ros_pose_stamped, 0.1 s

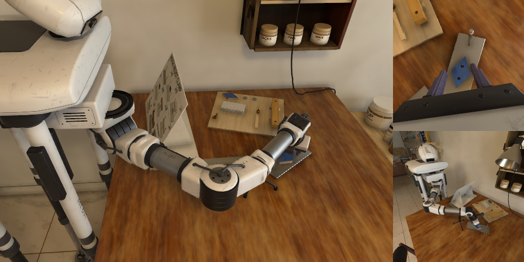R 844 106 860, 21 42 -89, 89 -45 0, 56. Base. Camera 444 -659 1616, 4 76 -65, 100 -5 0
pose: {position: {x: 0.8444, y: 0.1064, z: 0.8602}, orientation: {x: -0.827, y: -0.509, z: -0.203, w: 0.126}}
gripper: {position: 0.0564}
base: {forward: 0.0000, left: 0.0000, turn_left: 0.000}

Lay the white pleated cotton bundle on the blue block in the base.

pose: {position: {x: 0.8352, y: 0.1282, z: 0.8891}, orientation: {x: -0.857, y: -0.453, z: -0.215, w: 0.116}}
gripper: {position: 0.0784}
base: {forward: -0.0002, left: 0.0001, turn_left: 0.000}
